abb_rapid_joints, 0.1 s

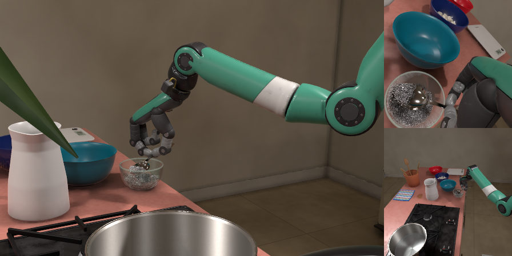R joints 54 24 84 -4 -78 6, 477 -538 49, -7 9 -99, 48 -87 -11, 0, tips 24 46 133, 28 65 135, 9 54 88. Camera 1001 580 425, -48 -85 -24, -87 49 2
MoveAbsJ [54.2,24.3,83.7,-4.0,-77.7,6.1], vmax, fine, tool0;
g_MoveTo 0.0;
Set_thumb [24.0,46.4,133.1];
Set_index [27.8,65.3,135.1];
Set_middle [8.7,54.0,87.6];

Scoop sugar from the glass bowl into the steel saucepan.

MoveAbsJ [57.3,24.4,83.7,3.3,-77.9,5.1], vmax, fine, tool0;
Set_thumb [25.0,49.4,131.8];
Set_index [27.8,62.6,133.7];
Set_middle [8.7,54.0,87.8];
